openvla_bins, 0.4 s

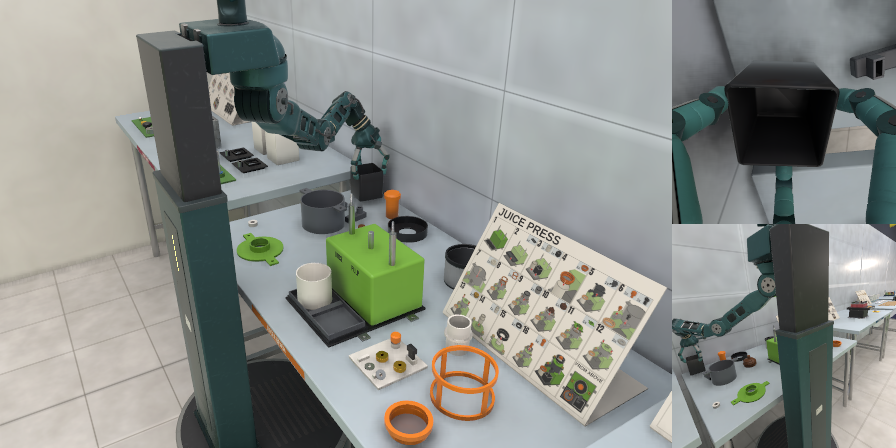R 104 -186 1970, 2 88 47, -99 -4 12, 93, tips 0 -59 153, 48 28 152, -43 25 153. Base. Camera 860, -2 -89 -46

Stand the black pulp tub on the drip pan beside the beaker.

121 77 90 143 119 124 135 128 128 128 128 127 128 127 127 127 128 128 128
